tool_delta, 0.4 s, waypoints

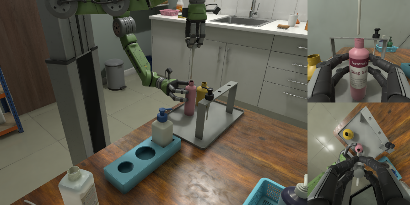R 156 227 889, 0 100 0, 14 0 -99, 0, tips 19 -6 146, 18 7 147, -18 8 147, -18 -8 147. L 153 451 892, 73 0 -69, -69 0 -73, 41, tips 19 28 146, 18 -28 146, -18 -28 146, -18 29 146. Base. Camera 558, -1 48 87, 100 2 0

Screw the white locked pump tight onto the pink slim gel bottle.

R499501525494502499500t499504498i500494497m500493498r500506498 L500500500500500500485t500468486i500542480m500542480r500456478 B500500500
